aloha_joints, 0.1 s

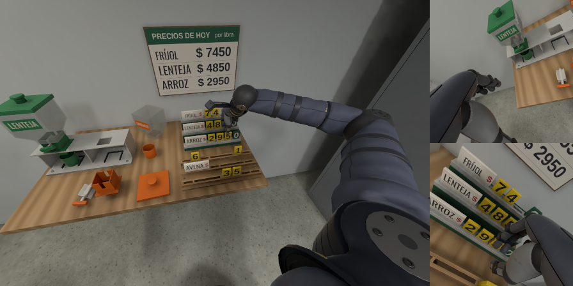R joints 85 69 -81 109 -124 75 -118, 565 -365 952, 3 -1 -100, 94 -33 3, 16, tips 15 31 124, 23 62 126, 6 63 126, -10 40 66, -22 39 59. L joints -11 120 30 107 104 -65 33, 498 354 1146, 0 0 -100, -100 0 0, 96, tips 15 12 123, 21 -106 124, 4 -106 125, -13 -107 122, -28 -104 102. Torso joints 627. Base. Head -31 41. Camera 123 -43 1347, 65 -39 -65, -51 -86 0
[-0.185, 2.091, 0.529, 1.865, 1.819, -1.132, 0.575, 1.00, 0.015, 0.012, 0.123, 0.021, -0.106, 0.124, 0.004, -0.106, 0.125, -0.013, -0.107, 0.122, -0.028, -0.104, 0.102, 1.483, 1.209, -1.414, 1.909, -2.164, 1.307, -2.052, 0.17, 0.015, 0.031, 0.124, 0.023, 0.062, 0.126, 0.006, 0.063, 0.126, -0.010, 0.040, 0.066, -0.022, 0.039, 0.059, 0.627, 0.000, 0.000, 0.000, -0.537, 0.713]

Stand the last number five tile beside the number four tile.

[-0.185, 2.091, 0.528, 1.865, 1.818, -1.132, 0.575, 1.00, 0.015, 0.012, 0.123, 0.021, -0.106, 0.124, 0.004, -0.106, 0.125, -0.013, -0.107, 0.122, -0.028, -0.104, 0.102, 1.443, 1.303, -1.418, 2.109, -2.191, 1.346, -1.946, 0.17, 0.015, 0.031, 0.124, 0.023, 0.063, 0.126, 0.006, 0.063, 0.126, -0.010, 0.040, 0.065, -0.021, 0.040, 0.059, 0.627, 0.000, 0.000, 0.000, -0.537, 0.713]
